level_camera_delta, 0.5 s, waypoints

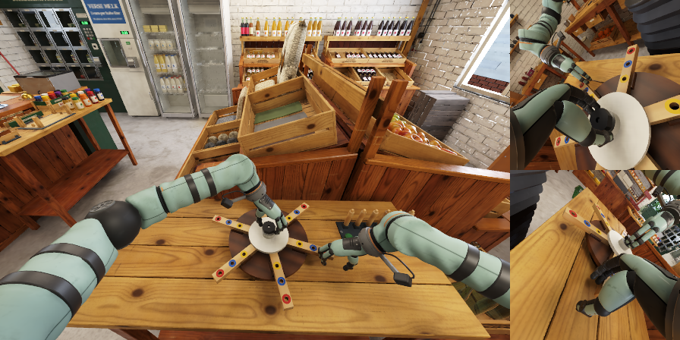R 220 522 251, 0 100 0, -95 0 32, 42, tips 13 12 105, 17 67 106, 4 67 105. L 41 479 340, 0 100 2, -90 -1 43, 39, tips 12 -12 105, 18 -64 105, 3 -64 105. Base. Head 1 32. Camera 1412, 0 61 79, 100 0 0

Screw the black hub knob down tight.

R500500500500500500501t500500500i500500500m500499500 L501500500501367500504t501501500i500497500m500497500 B500500500
